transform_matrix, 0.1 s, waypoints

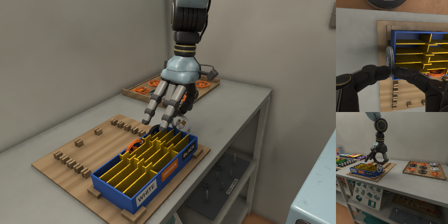R 555 5 979, 0 17 -99, -9 98 16, 4, tips 0 -16 158, 30 116 164, 0 12 160, -30 116 164. Base. Camera 136 476 1339, 62 -62 -49, -73 -68 -5
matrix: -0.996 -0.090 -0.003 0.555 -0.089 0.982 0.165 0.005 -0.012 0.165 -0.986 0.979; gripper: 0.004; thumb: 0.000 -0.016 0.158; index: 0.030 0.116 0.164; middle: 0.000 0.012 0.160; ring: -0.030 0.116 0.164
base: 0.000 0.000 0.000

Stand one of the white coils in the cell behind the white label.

matrix: -1.000 0.006 0.012 0.556 0.008 0.987 0.163 0.010 -0.010 0.164 -0.986 1.006; gripper: 0.000; thumb: 0.000 -0.010 0.155; index: 0.030 0.108 0.169; middle: 0.000 0.004 0.156; ring: -0.030 0.108 0.169
